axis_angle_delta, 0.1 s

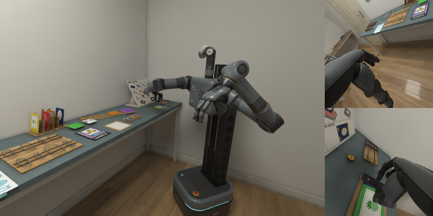R 229 -578 857, -14 -1 -99, -86 -49 13, 6, tips 17 30 107, 25 60 109, 6 45 65, -13 42 58. L 386 468 1045, 0 0 -100, -100 0 0, 96, tips 17 13 122, 29 -106 123, 6 -107 125, -18 -107 121. Base. Camera 810 1005 1257, -35 -90 -27, -93 36 3

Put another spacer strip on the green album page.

right position: 2.4 4.0 0.8; rotation: 0.67 -0.71 -0.21 4.8; gripper: 0.0; thumb: 0.1 0.4 -0.1; index: 0.0 -0.4 -0.2; middle: 0.0 0.0 0.0; ring: 0.0 -0.1 0.1
left position: 0.0 0.0 0.0; rotation: -0.57 -0.82 -0.04 0.1
base: 0.0 0.0 0.0
